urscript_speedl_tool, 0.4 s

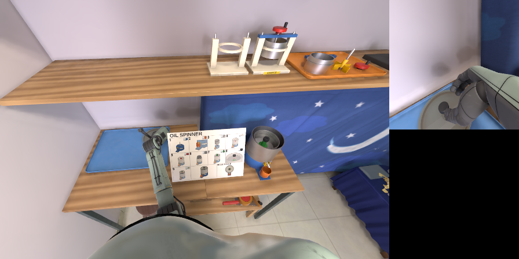R -258 747 651, -50 71 50, 70 0 71, 46, tips 19 24 148, 31 89 150, 8 89 150, -13 49 79. Base. Head -30 47. Camera 1628, 0 73 68, 100 0 0

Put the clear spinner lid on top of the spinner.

speedl(in_tool([0.001, -0.010, 0.078, 0.00, 0.00, 0.00]), a=5)
rq_move(154)
set_thumb([0.000, 0.000, 0.000])
set_index([0.000, 0.000, 0.000])
set_middle([0.000, 0.000, 0.000])
set_ring([0.000, 0.000, 0.000])
set_base([0.000, 0.000, 0.000])
set_head([0.00, 0.00])
